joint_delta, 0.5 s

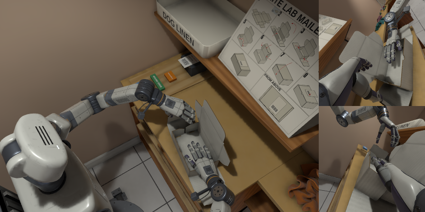R joints 34 48 -50 97 110 -42 -54, 512 -109 807, 4 47 -88, 37 81 46, 30, tips 56 104 74, 27 143 97, 4 153 102, -17 142 101, -40 123 85. L joints 50 32 -41 109 59 -69 -16, 570 60 954, 33 -9 -94, -39 90 -22, 89, tips 15 5 124, 21 -98 125, 4 -99 125, -12 -99 122, -28 -98 106. Torso joints 640. Base. Camera 189 -404 1894, 30 50 -81, 79 -60 -8

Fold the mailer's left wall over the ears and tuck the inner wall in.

R482487506479518498467501t500500501i500500501m500499500r500503496l500499500 L462526559405736606135501t500500500i500499500m500501500r500500500l500499499 T499 B500500500
